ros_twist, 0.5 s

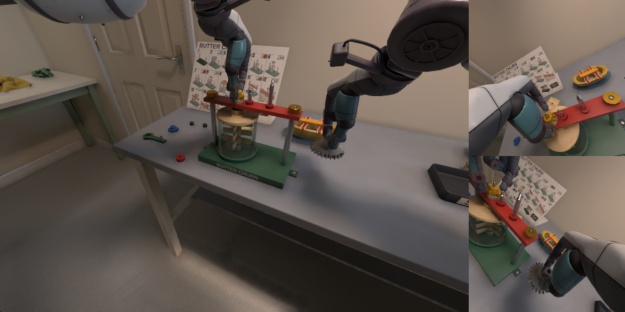R 696 9 146, 0 0 -100, 94 34 0, 12, tips 22 35 153, 24 79 155, 9 56 78. L 696 252 219, 2 -1 -100, -98 -19 -2, 21, tips 21 -30 153, 22 -87 155, 9 -55 89. Base. Camera 260 39 374, 71 36 -61, 45 -89 0

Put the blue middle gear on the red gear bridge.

right_twist: {linear: {x: 0.000, y: 0.000, z: 0.000}, angular: {x: 0.00, y: 0.00, z: 0.00}}
right_gripper: {position: 0.000}
right_thumb: {thumb_x: 0.000, thumb_y: 0.000, thumb_z: 0.000}
right_index: {index_x: 0.000, index_y: 0.000, index_z: 0.000}
right_middle: {middle_x: 0.000, middle_y: 0.000, middle_z: 0.000}
left_twist: {linear: {x: 0.009, y: 0.077, z: 0.069}, angular: {x: 0.00, y: 0.00, z: -0.05}}
left_gripper: {position: 0.021}
left_thumb: {thumb_x: 0.000, thumb_y: 0.000, thumb_z: 0.000}
left_index: {index_x: 0.000, index_y: 0.000, index_z: 0.000}
left_middle: {middle_x: 0.000, middle_y: 0.001, middle_z: 0.006}
cmd_vel: {linear: {x: 0.000, y: 0.000}, angular: {z: 0.000}}
